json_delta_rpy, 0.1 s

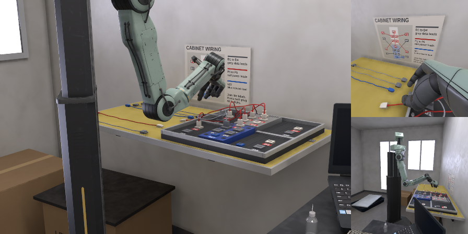R 415 436 133, -37 42 -83, 76 65 -1, 15, tips 20 32 149, 20 80 150, 8 52 89, -14 48 79. Base. Camera -11 -1481 531, 15 96 -24, 99 -16 -2

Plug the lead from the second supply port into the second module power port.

{"arm": {"position": {"x": -6.7, "y": 3.3, "z": -9.8}, "rotation": {"roll": 0.0, "pitch": 0.1, "yaw": 2.8}}}
